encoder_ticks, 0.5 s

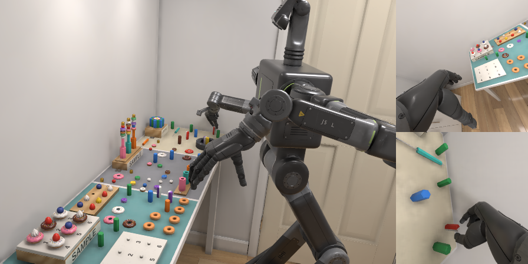R joints -32 41 44 92 8 -76 32, 124 -740 854, -42 -18 -89, 40 -92 0, 14, tips 15 26 125, 15 68 125, 6 44 74, -10 40 66, -21 39 60. L joints 94 116 -79 133 87 -67 19, 276 439 1113, 0 0 -100, -100 0 0, 96, tips 15 12 123, 21 -106 124, 4 -106 125, -13 -107 122, -28 -104 102. Torso joints 367. Base. Camera 409 1195 1503, -9 -94 -33, -99 7 7
1689,2519,2546,3092,2141,1186,2417,14,15,26,125,15,68,125,6,44,74,-10,40,66,-21,39,60,3123,3363,1145,3562,3036,1288,2269,96,15,12,123,21,-106,124,4,-106,125,-13,-107,122,-28,-104,102,367,0,0,2048

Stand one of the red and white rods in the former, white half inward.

1697,2510,2531,3075,2128,1206,2424,14,15,28,125,15,66,125,6,44,73,-10,40,65,-21,39,60,3123,3364,1145,3562,3036,1288,2269,96,15,12,123,21,-106,124,4,-106,125,-13,-107,122,-28,-104,102,367,0,0,2048
